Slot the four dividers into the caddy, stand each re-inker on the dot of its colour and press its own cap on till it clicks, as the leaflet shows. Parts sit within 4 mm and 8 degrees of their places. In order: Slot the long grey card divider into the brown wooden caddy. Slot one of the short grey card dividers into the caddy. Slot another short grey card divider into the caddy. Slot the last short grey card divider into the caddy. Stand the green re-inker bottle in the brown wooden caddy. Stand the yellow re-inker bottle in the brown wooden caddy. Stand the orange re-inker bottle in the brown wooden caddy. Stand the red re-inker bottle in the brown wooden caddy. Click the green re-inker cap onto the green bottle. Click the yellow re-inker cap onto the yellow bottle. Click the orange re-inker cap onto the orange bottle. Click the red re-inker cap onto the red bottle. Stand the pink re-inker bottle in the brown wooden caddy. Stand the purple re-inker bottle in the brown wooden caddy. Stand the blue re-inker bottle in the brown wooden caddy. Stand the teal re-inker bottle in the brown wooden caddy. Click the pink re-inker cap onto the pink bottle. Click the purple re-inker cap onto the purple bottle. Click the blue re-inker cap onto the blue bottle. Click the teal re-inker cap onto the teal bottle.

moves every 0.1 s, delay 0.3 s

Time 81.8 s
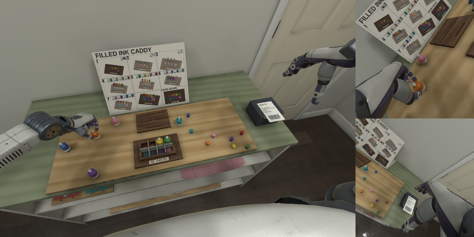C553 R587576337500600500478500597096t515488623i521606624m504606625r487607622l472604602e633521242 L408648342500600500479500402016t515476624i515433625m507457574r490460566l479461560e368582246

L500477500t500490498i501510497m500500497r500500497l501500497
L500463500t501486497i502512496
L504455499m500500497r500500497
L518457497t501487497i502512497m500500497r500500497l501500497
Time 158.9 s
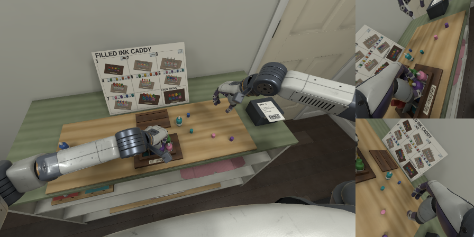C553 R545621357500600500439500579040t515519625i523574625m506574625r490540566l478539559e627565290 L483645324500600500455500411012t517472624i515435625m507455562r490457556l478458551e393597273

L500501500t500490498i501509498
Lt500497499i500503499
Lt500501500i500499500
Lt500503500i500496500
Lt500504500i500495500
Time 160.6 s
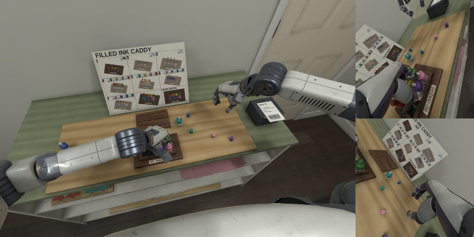C553 R545621357500600500439500579040t515519625i523574625m506574625r490540566l478539559e627565290 L483644323500600500455500411021t515478625i515429625m507455562r490457556l478458551e393597273

L464474502t500501500m499501507r500501504l501501503
L449490502m499500505l501502503
L440499503m500500503r500500502l501501503
L439501502r500500502
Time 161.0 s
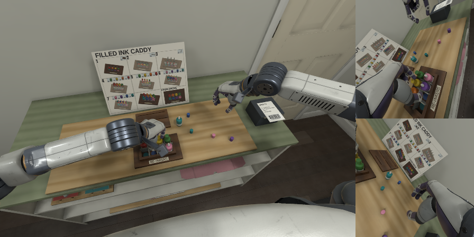C553 R545621357500600500439500579040t515519625i523574625m506574625r490540566l478539559e627565290 L480632324500600501455500411026t515482625i515425625m507457569r490460560l478459554e389590275

L440501502r500500502e468475459
L440501503m500500501r500500502l500500502e472474460
L440501503r500500502e477475462
L441502503l500500501e482479464
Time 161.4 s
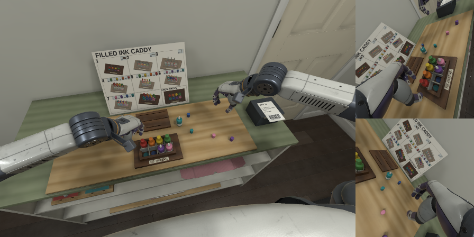C553 R545620357500600500439500579040t515519625i523574625m506574625r490540566l478539559e627565290 L458630324500600500455500411026t515482625i515425625m506457573r490460563l479461558e375582261

L441502502e486479467
L440502503
L440501503
L440501503
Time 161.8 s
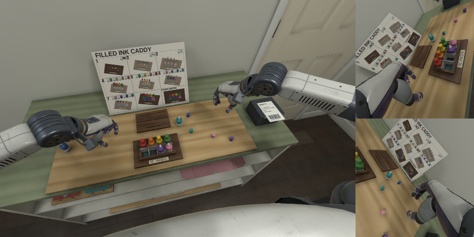C553 R545621357500600500439500579040t515519625i523574625m506574625r490540566l478539559e627565290 L434630325500600500455500411026t515482625i515425625m506457574r490460566l479461560e365573245

L440501503
L441502502
L441504502
L446507502
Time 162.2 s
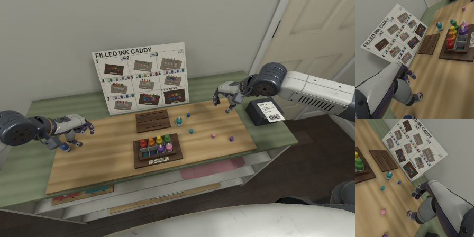C553 R545621357500600500439500579040t515519625i523574625m506574625r490540566l478539559e627565290 L409631326500600500455500411026t515482625i515425625m506457574r490460566l479461560e361566234

L462513502
L479516501
L492513501
hold
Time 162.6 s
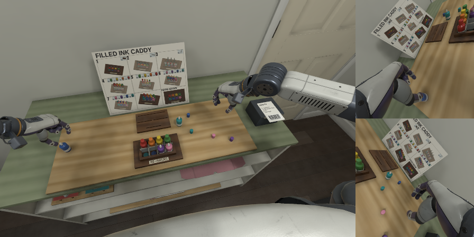C553 R545621357500600500439500579040t515519625i523574625m506574625r490540566l478539559e627565290 L386633327500600500455500411026t515482625i515425625m506457574r490460566l479461560e360564229

L500502500
hold
hold
hold
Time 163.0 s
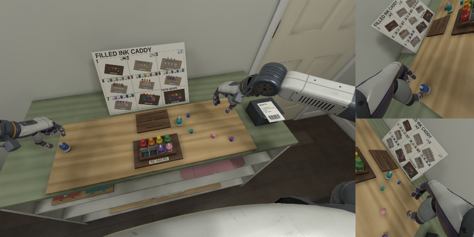C553 R545621357500600500439500579040t515519625i523574625m506574625r490540566l478539559e627565290 L380637327500600500455500411026t515482625i515425625m506457574r490460566l479461560e361565229

L500510499
L500520498500501500500
L500526497
L499524499
L500515500
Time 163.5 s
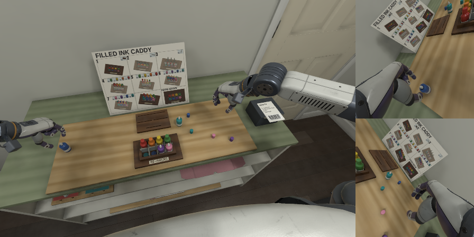C553 R545621357500600500439500579040t515519625i523574625m506574625r490540566l478539559e627565290 L380639327500600500455500411026t515482625i515425625m506457574r490460566l479461560e361566229

L501506500
L500500500
Lt500494500i500505500
hold
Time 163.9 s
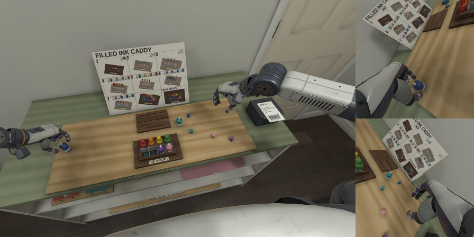C553 R545621357500600500439500579040t515519625i523574625m506574625r490540566l478539559e627565290 L380648327500600500454500411026t515482625i515425625m506457574r490460566l479461560e362569231

Li500505500
Lt500495500i500505500
Lt500496500i500505500
Lt500495500i500505500
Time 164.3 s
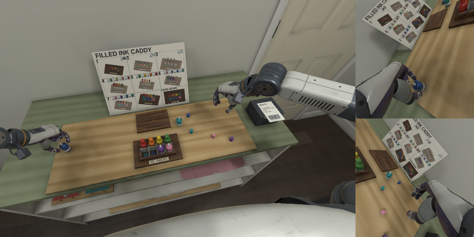C553 R545621357500600500439500579040t515519625i523574625m506574625r490540566l478539559e627565290 L380648327500600500454500411019t515477625i515429626m506457574r490460566l479461560e362569231

Lt500495500i500506500
Lt500497499i500503499
Lt501493498i501508498m500500498r500500499l500500498
Lt501488496i502512496m500500497r500500497l501500497
L500498500t501487496i502513496m500500497
